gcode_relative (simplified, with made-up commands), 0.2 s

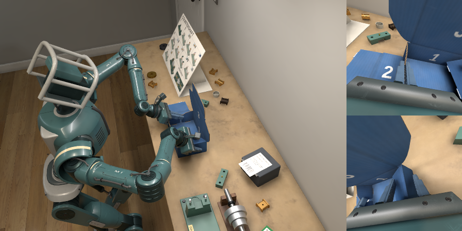R 534 -97 56, 61 27 -74, -2 -93 -36, 47. L 507 105 46, 87 -1 -50, -1 -100 1, 3. Base. Camera 281 -1058 1203, 12 71 -69, 97 -22 -7

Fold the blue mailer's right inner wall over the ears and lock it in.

T1 G91 G1 X0.5 Y1.4 Z-4.8 A-12.1 B0.0 C0.3 S46.3
T2 G91 G1 X0.0 Y0.0 Z0.0 A0.0 B0.0 C0.0 S0.0
